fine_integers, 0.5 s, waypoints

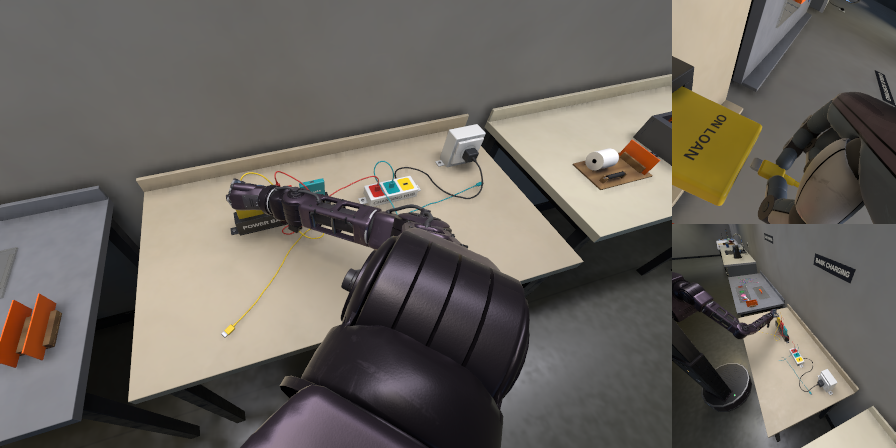R 546 -429 151, 75 -58 -32, 63 78 5, 3, tips 15 26 91, 16 46 93, 5 38 52, -9 36 46, -18 35 43. Base. Head -61 53. Camera 86 -69 718, 29 -53 -80, -88 -48 0
54616,-42931,15062,6722,17972,-4134,293,1481,2608,9063,1563,4563,9268,521,3759,5239,-867,3642,4633,-1837,3540,4250,0,0,0,-10707,9206

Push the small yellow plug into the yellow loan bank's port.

54611,-42914,14347,6722,17972,-4134,0,1621,3820,8457,1853,3189,8335,519,3758,5248,-867,3611,4630,-1867,3530,4289,1,2,0,-10682,9210
